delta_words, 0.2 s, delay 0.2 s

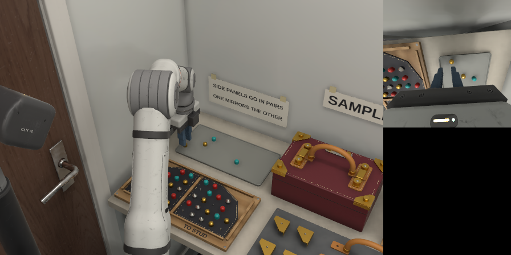R -67 1000 1107, 0 100 -1, 54 1 84, 20. Camera 1849, -3 65 76, 100 5 0

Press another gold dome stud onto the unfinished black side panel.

R left 2 down 13 away 18 tipaway 0
